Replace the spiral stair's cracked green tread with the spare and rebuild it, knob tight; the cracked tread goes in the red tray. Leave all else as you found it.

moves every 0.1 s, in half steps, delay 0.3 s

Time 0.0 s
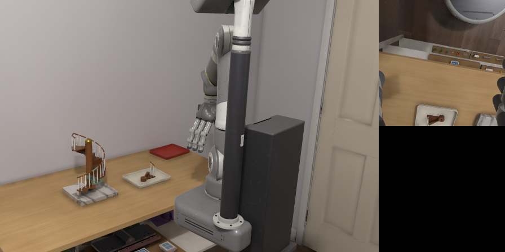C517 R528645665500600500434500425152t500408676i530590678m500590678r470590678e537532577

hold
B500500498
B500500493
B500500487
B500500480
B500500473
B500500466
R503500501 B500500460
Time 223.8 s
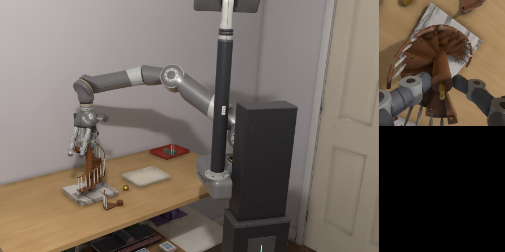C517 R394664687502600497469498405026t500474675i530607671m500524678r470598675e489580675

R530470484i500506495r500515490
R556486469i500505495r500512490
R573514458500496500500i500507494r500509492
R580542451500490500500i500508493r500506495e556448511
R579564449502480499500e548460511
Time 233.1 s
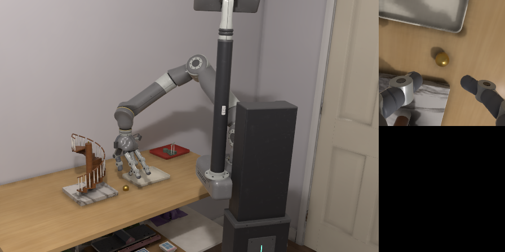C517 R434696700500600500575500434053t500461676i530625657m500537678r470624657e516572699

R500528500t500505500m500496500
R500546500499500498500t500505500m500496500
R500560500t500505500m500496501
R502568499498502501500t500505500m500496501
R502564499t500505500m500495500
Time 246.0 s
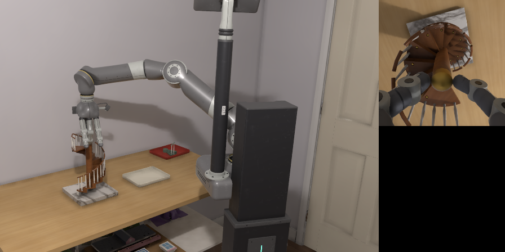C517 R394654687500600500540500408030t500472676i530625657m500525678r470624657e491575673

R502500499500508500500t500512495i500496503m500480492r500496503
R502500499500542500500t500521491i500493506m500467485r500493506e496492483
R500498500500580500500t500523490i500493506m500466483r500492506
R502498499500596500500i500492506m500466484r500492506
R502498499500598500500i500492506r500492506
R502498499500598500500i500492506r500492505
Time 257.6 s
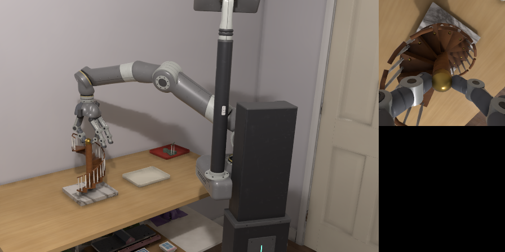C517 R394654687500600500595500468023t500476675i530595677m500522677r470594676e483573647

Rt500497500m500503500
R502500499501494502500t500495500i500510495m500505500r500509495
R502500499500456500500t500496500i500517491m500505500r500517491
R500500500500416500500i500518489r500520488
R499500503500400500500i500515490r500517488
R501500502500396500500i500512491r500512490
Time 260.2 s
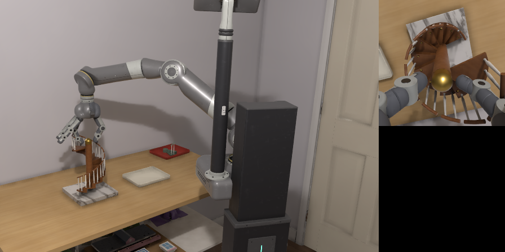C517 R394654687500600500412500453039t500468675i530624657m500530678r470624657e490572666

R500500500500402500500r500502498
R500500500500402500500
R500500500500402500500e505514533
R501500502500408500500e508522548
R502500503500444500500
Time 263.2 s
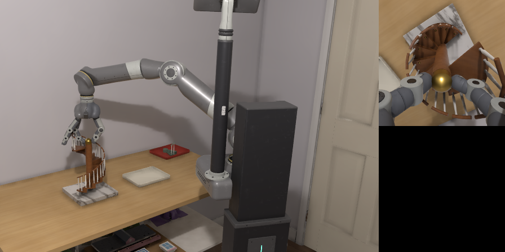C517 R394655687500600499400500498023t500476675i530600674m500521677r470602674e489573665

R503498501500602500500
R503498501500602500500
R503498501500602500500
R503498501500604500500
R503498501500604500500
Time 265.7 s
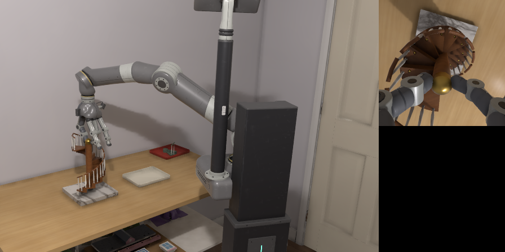C517 R394655688500600501579500439022t500476675i530595676m500521677r470602674e483574645

Rt500516494m500473489r500505497
Rt500505498m500491497r500502499
Rt500499500m500501500r500501500
Rt500498500m500502500
Rt500497500m500502500
R501498497t500496500m500503500r500498501
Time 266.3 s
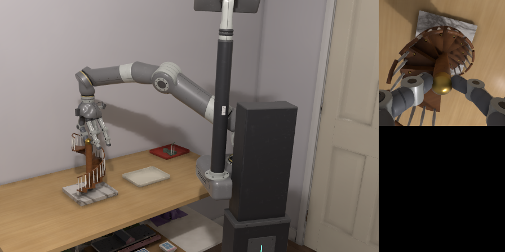C517 R394654688500600501578500438023t500476675i530595676m500522678r470603673e483574645

R502480499t500486500i500514492m500512499r500511493
R503456501t500479501i500519489m500520500r500514491
R508432504t500478500i500523486m500522500r500512492
R521418505t500484500i500516488r500507495
R552420499i500510492r500505496e538446470
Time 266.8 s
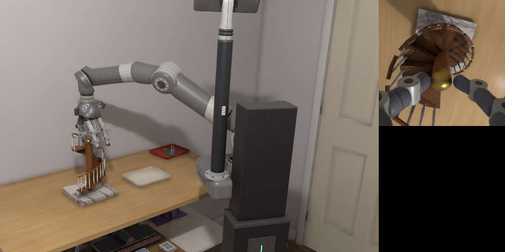C517 R394653687500600500578500437035t500470675i530598675m500528678r470604673e483574645

R585430483i500506495r500505496e565418449
R603442467m500502500r500505496e586406449
R608456463r500505496
R596470464r500505495
R577478465r500505495
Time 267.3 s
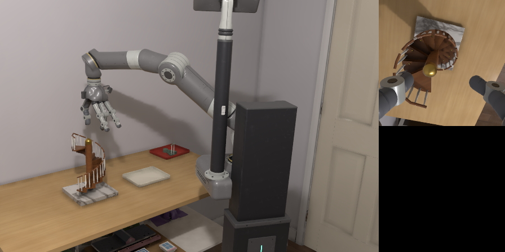C517 R404633686499600500578501437078t500448676i530623658m500549678r470616664e492561639

R554486473
R535494484r500503497
R516498492
Rr500503497
R500500500r500506495
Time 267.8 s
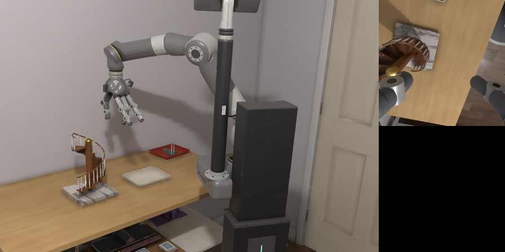C517 R428625677499600501578501437080t500448676i530624657m500550678r470620661e515543631

hold
Rr500505496
Rr500503497
hold
hold
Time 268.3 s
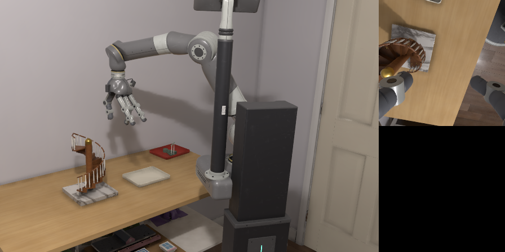C517 R430624676500600500578500437080t500447676i530624657m500550678r470622660e517542631

hold
hold
hold
hold
hold
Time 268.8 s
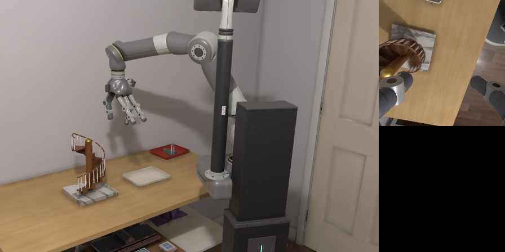C517 R430624676500600500578500437080t500447676i530624657m500550678r470625657e517542631

hold
hold
hold
hold
hold
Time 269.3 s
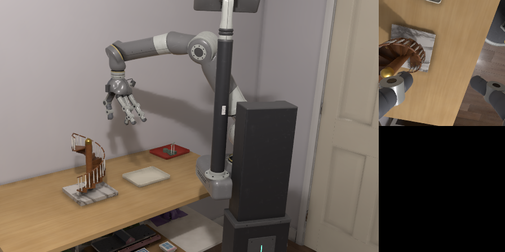C517 R430625676500600500578500437080t500447676i530624657m500550678r470625657e517542631

done
